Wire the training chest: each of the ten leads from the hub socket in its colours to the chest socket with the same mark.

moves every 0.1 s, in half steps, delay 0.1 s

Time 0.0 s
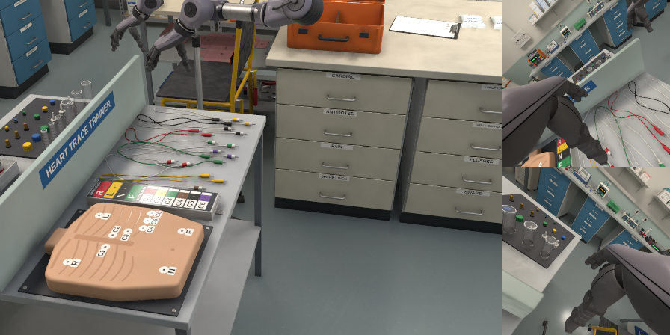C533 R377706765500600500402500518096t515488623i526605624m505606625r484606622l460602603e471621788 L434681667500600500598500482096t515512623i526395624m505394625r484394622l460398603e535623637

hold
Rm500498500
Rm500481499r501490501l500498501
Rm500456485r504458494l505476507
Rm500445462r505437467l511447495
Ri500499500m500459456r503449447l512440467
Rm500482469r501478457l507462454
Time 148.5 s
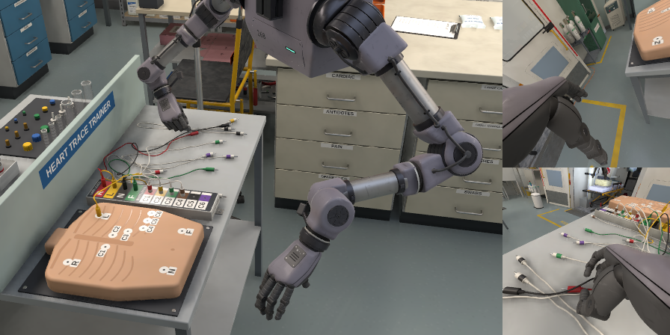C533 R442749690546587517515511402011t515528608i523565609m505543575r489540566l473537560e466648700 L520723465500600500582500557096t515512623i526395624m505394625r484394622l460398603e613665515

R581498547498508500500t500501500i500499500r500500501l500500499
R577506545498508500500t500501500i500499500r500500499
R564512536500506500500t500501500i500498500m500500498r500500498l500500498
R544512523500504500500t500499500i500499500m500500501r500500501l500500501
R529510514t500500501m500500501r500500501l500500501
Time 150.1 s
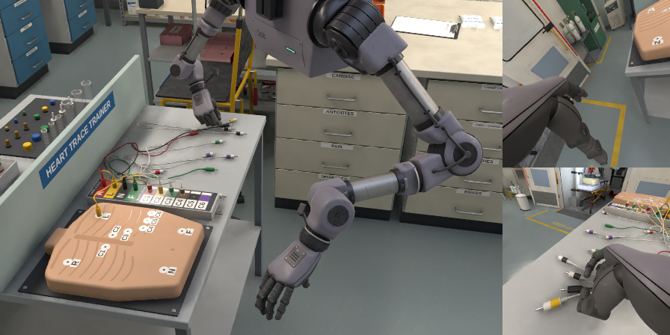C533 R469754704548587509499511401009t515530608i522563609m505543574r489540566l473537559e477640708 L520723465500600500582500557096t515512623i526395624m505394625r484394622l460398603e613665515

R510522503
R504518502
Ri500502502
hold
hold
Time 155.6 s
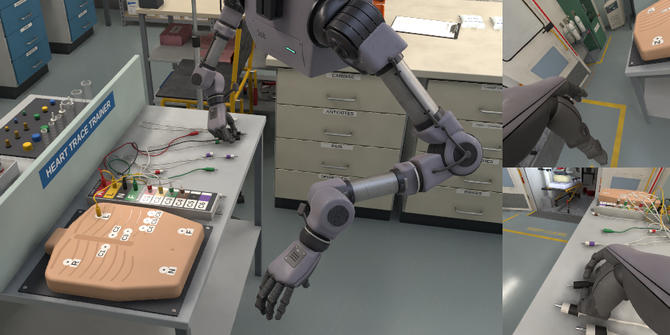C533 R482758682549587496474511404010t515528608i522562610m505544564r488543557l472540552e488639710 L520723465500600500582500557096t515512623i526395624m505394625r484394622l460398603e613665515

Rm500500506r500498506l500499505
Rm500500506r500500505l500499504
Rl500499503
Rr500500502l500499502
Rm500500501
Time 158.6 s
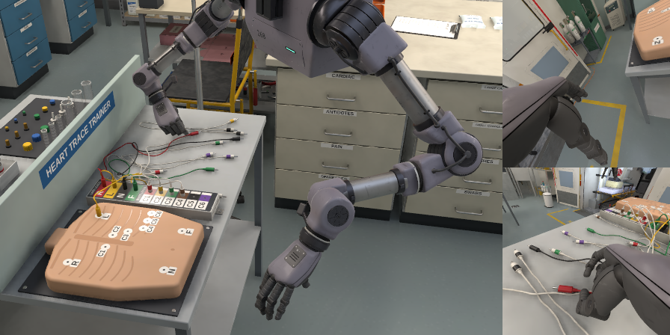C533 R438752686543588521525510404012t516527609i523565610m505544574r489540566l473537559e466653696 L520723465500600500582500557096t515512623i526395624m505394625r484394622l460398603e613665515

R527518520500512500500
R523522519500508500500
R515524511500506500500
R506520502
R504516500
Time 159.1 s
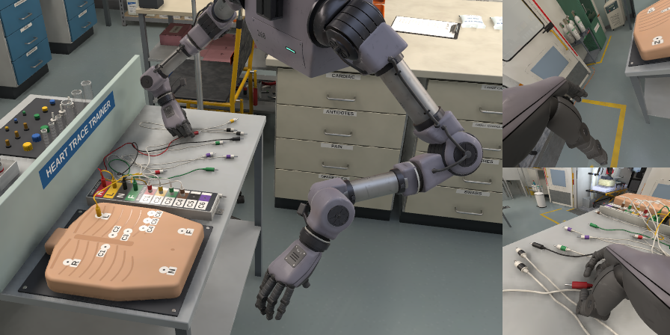C533 R443757690545588517518510402012t516527609i523565610m505544574r489540566l473537559e469655696 L520723465500600500582500557096t515512623i526395624m505394625r484394622l460398603e613665515

hold
hold
hold
Rt500504500i500496500
Rt500505500i500494500
Rt500505500
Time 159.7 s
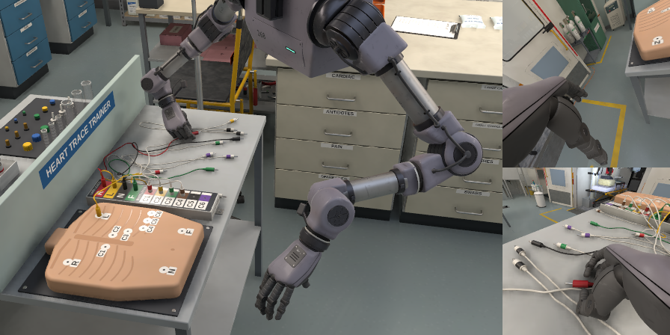C533 R444758690545588517518510402011t516528609i522564610m505544574r489540566l473537559e469657695 L520723465500600500582500557096t515512623i526395624m505394625r484394622l460398603e613665515

Ri500494499
Ri500494499
Rt500502500i500495500
Rt500499500i500499500
Rt500504498i500496498m500500499r500500499
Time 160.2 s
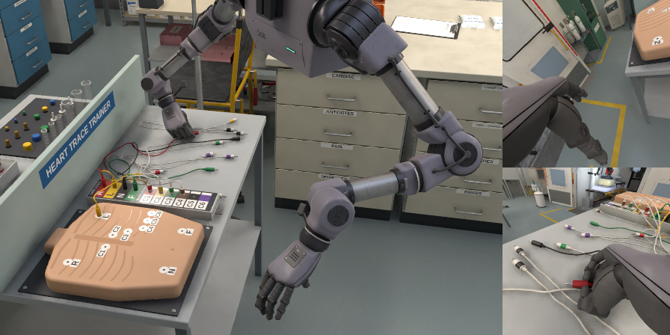C533 R444758690545588517518510402002t516533609i522555610m505544574r489540566l473537559e469657695 L520723465500600500582500557096t515512623i526395624m505394625r484394622l460398603e613665515

Rt501507497i500493496m500500497r500500497l500500498
Rt501510496i499491495
Rm500500497r500500497l500500497
Rt501507497i500494496m500500497r500500497
Rt501504498i500495498m500500497l500500498
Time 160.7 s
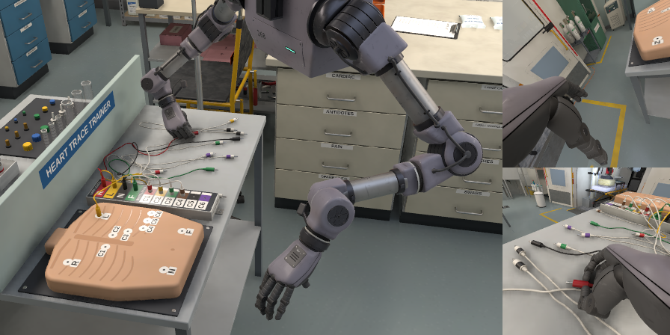C533 R444758690545588517518510402001t516533609i522555610m505544571r489540563l473537557e469657695 L520723465500600500582500557096t515512623i526395624m505394625r484394622l460398603e613665515

Rm500500497r500500497l500500498
Rm500500497l500500498
Rt500505498m500500497r500501498l500501498
hold
R500502502
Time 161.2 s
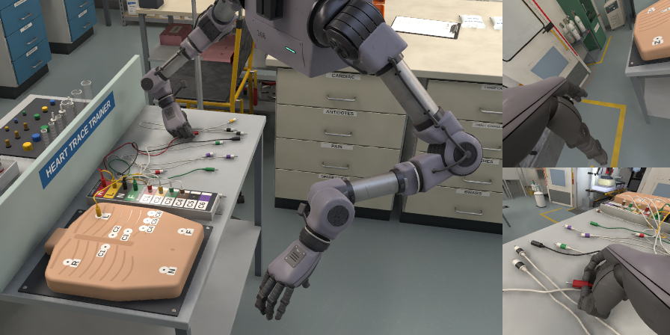C533 R444758690545588517518510402001t516533608i522555610m505544566r489540559l473538554e469657695 L520723465500600500582500557096t515512623i526395624m505394625r484394622l460398603e613665515

hold
R500500502
Rt501506498i500494497m500501500r500501499l500501499
Rt501505498i500495497m500501499
hold
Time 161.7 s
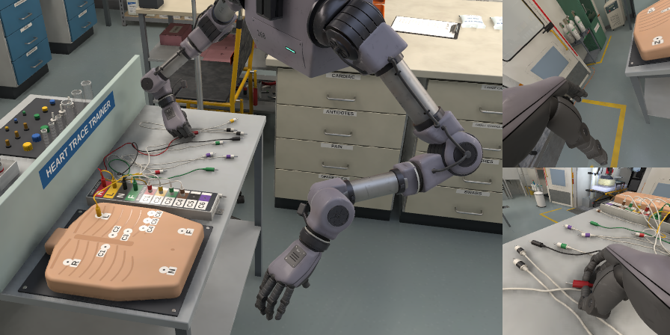C533 R443758690545588517518510402001t515533608i522555610m505544565r488541558l473539553e469657695 L520724465500600500582500557096t515512623i526395624m505394625r484394622l460398603e613665515

Rt501506498i500494497
R500490500t501507497i499493496r500501499
R498476498m500500499l500501499
R493460488500500502500r500501499
R490448473498498504500
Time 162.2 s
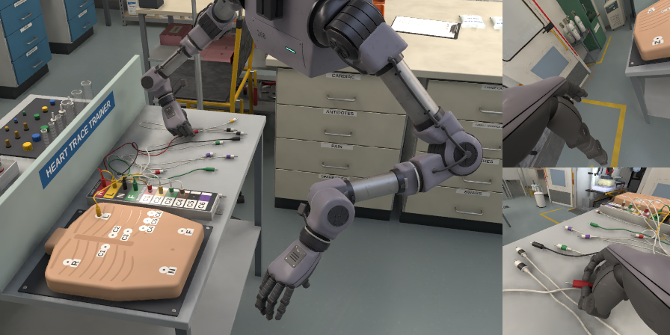C533 R443756690545588517518510402001t515533609i522555610m505545564r488543557l472540552e469654697 L520723465500600500582500557096t515512623i526395624m505394625r484394622l460398603e613665515

R482446443495498510500r500500499
R475452417491498513500t501509496i499492495
R472456404489498515500t501510495i499491494
R472460404487500517500t502512495i499489493
R470464404487500517500t502513494i499488492
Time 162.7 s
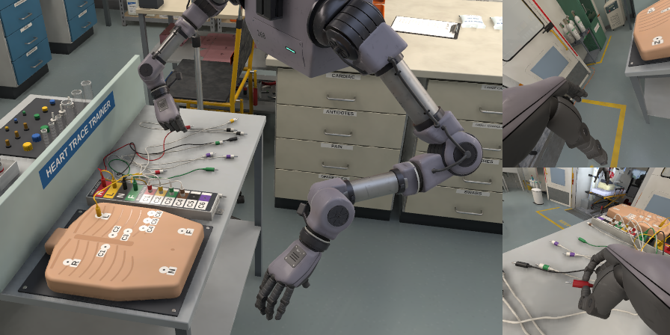C533 R438743673536592514519508402001t515533608i522554610m505545563r488543556l472540551e464638705 L520724465500600500582500557096t515512623i526395624m505394625r484394622l460398603e613665515

R468468404489498517500t502514494i499487492
R467472400489498517500t502513494i499488492m500500499
R467474400489498517500t502511495i499489493
R467478396487498517500t502510496i499490494l500500499
R467482398487498519500t501508496i499492495
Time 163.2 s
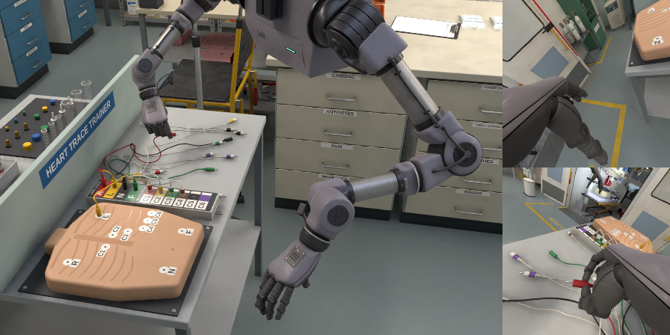C533 R429735647521598506520501402001t515534609i522555610m505545563r488543556l472540551e461636704 L520724465500600500582500557096t515512623i526395624m505394625r484394622l460398603e613665515

R467484396489500519500t501507497i499493496
R467484398489498519500t501508497
R467488396489498519500t502507497
R467490396489498519500
R469490396489498519500
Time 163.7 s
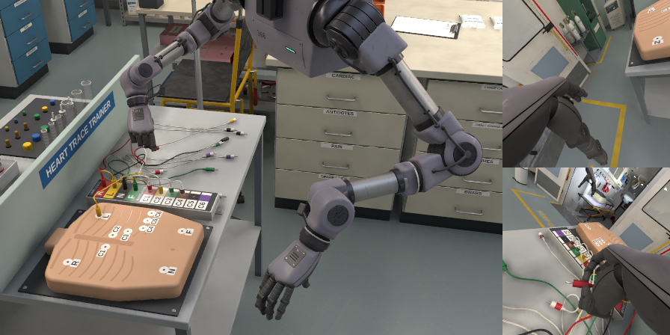C533 R419731620505600496522495403001t515533609i522555610m505545562r488543556l472540550e468658693 L520724465500600500582500557096t515512623i526395624m505394625r484394622l460398603e612665515

R467492398489498519500
R467492396489498519500
R467492396489498519500
R467494400489498519500t501507497
R467494400489498519500
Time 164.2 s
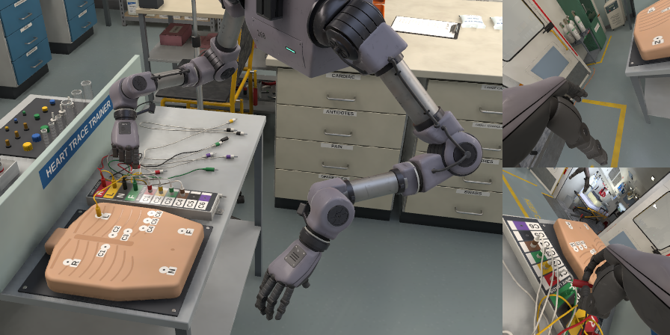C533 R410729592489598486525489404001t516533609i522555610m505545562r488543556l472540550e473680666 L520723465500600500582500557096t515512623i526395624m505394625r484394622l460398603e612665515

R467494396489498519500t501508496
R469494396489498519500t501509496i499491494
R469494398489498519500t501511495i499490493
R467496398489498519500t501512495i499489493
R467496396489498519500t502513494i499487492
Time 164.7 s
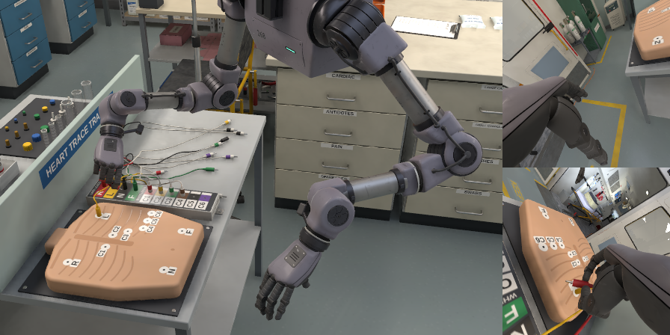C533 R401727565474593476529484406001t515533609i522555610m505545562r488543556l472540550e474688637 L520723465500600500582500557096t515512623i526395624m505394625r484394622l460398603e612665515

R467496396489498519500t502515493i499486491
R467496398489498519500
R467498398489498519500
R467500398489500519500
R469502400489500517500
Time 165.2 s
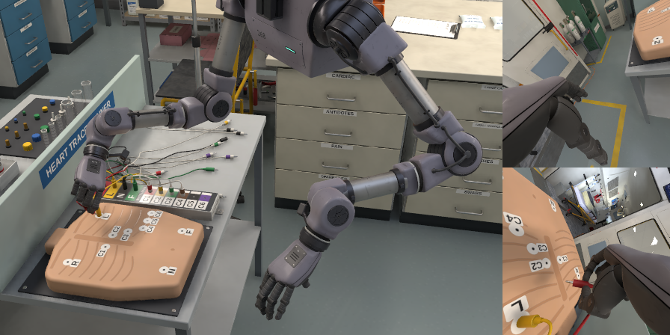C533 R391726537459585467534481408001t515534609i521554610m505545562r488543556l472540550e471685612 L520724465500600500582500557096t515512623i526395624m505394625r484394622l460398603e612665515

R469504400489498517500
R467506400489498519500
R475520423491498515500
R485534449495500510500
R493538478
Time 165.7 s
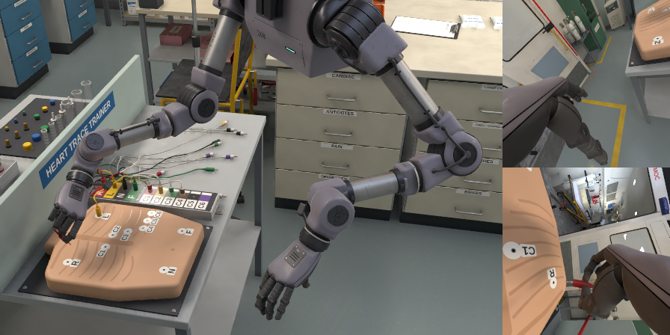C533 R383728511448575459539478411001t515534609i521554610m505545562r488543556l472540550e462676595 L520723465500600500582500557096t515512623i526395624m505394625r484394622l460398603e613665515

R495530492
R498516500t502513494i499488492
Rt501509496i499491495
Rt501508497i499492496
hold
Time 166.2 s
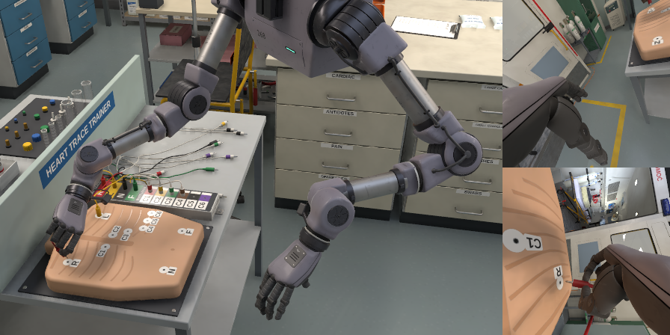C533 R382734508446573458539478411001t515534609i521554610m505545562r488543556l472540550e458673592 L520724465500600500582500557096t515512623i526395624m505394625r484394622l460398603e613665515

hold
hold
hold
hold
R502506500511498507500
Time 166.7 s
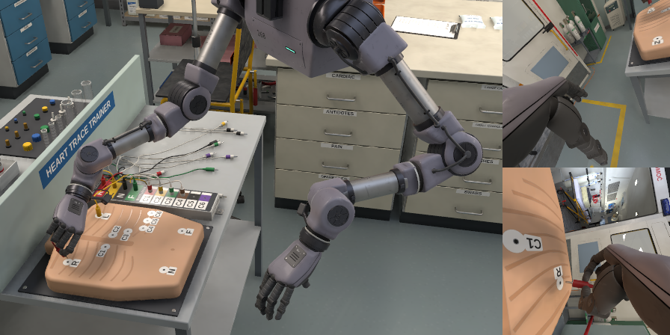C533 R382734508446573458539478411001t515533609i521554611m505545562r488543556l472540550e458673592 L520723465500600500582500557096t515512623i526395624m505394625r484394622l460398603e613665515

R504512498519498515500
R503514492515500511500t502509496i500492495
R499512492t502510495i499490494
R494508494t501508496i499492495
R496506494
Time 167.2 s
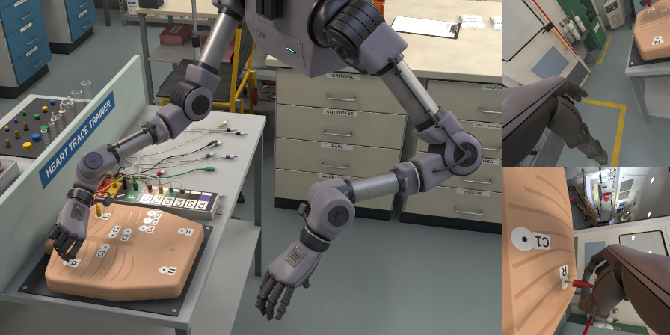C533 R382736507441573465540488409001t515533609i521554611m505545562r488543556l472540550e459672589 L520723465500600500582500557096t515512623i526395624m505394625r484394622l460398603e613665515

R504504500
R508502505
R511502507
R511502507
R511502509t502510496i499491494
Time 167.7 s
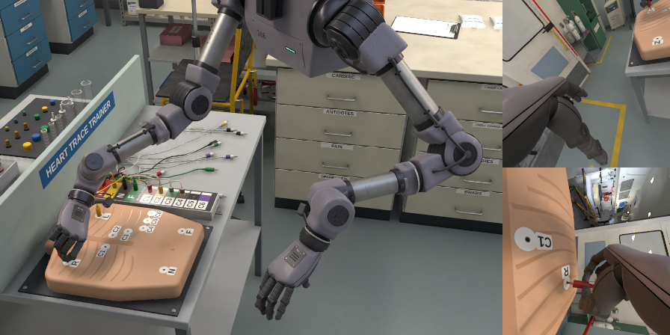C533 R383737508441573465540488409001t514533609i521554611m505545562r488543556l472540550e460672590 L520723465500600500582500557096t515512623i526395624m505394625r484394622l460398603e613665515

R511504509t502509497i499492495
R508504505t503510496i499490494
Rt503512495i499489493
Rt503513494i499487492
Rt502509496i499491494
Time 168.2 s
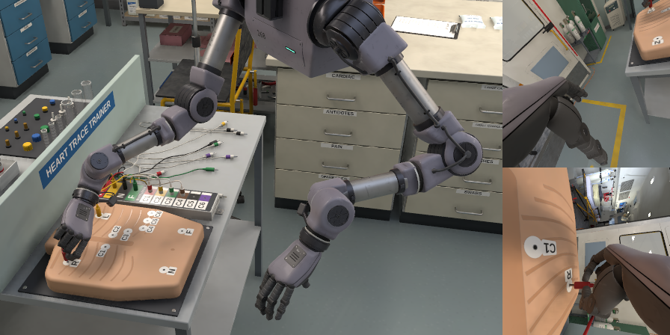C533 R385737509441573465540488409001t514534609i521555611m505545562r488543556l472540550e462674591 L520723465500600500582500557096t515512623i526395624m505394625r484394622l460398603e613665515

R500500502
Rt503508497i500492495
hold
Ri499491495
R500502502t503511495i499488492l500500501
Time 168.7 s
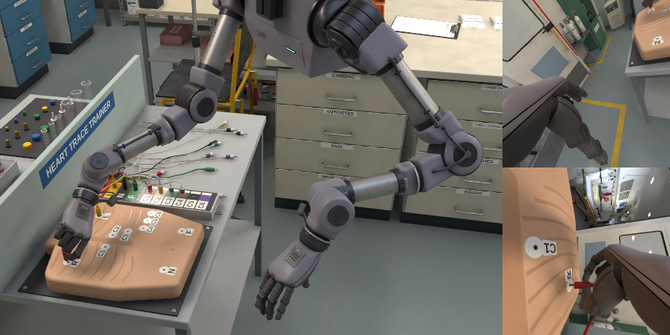C533 R385737509442573465540488409001t514534609i522555611m505545562r488543556l472540550e462674591 L520723465500600500582500557096t515512623i526395624m505394625r484394622l460398603e613665515

R502504504t503512495
R504508506t503513494i499487491
R505512508498500498500t504515493i499485490
R503516508496500496500t504517491i499483487
R498518506494500494500t505519490i499481486
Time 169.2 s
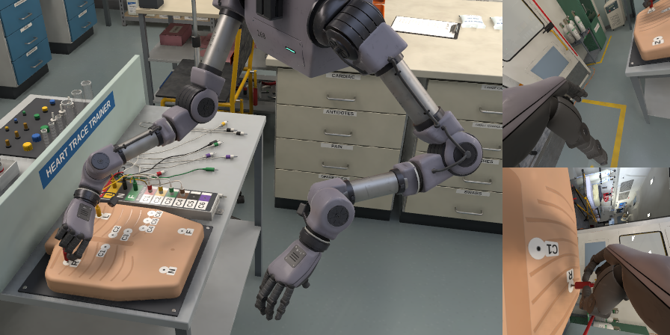C533 R385738510442573464540488409001t513534608i522555611m505545562r488543556l472540551e463675592 L520723465500600500582500557096t515512623i526395624m505394625r484394622l460398603e613665515

R498514504t505522488i498479483
Rt506524486i498477481
hold
hold
R500494504
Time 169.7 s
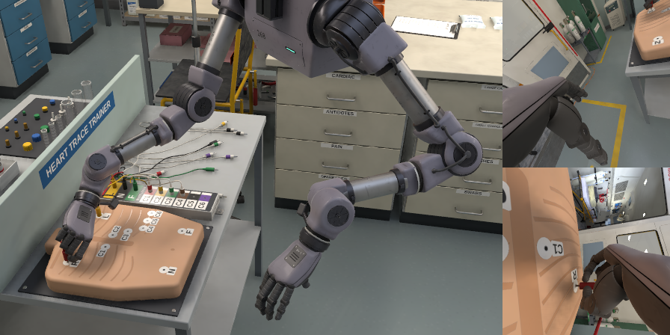C533 R385740510443573462540484410000t512535609i522555611m505545562r488543556l472540551e461674593 L520723465500600500582500557096t515512623i526395624m505394625r484394622l460398603e613665515

R502480506500500498500
R507464518500502494500
R516458533501504488500t507522487i499478483l500500499
R530470558505510480500t507518490i499481486m500501500
R539484580506514472500t507520488i499480484
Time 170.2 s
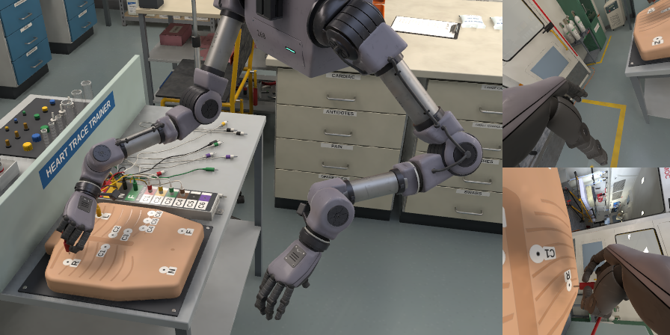C533 R387734514446576463538482409000t512535609i522555611m505545562r488543556l472540551e466678596 L520723465500600500582500557096t515512623i526395624m505394625r484394622l460398603e613665515

R546494593506516466500t507523486i498478482
R546496595506516466500i498477481
R546498595508516465500
R546500595508514465500
R544504595506514464500
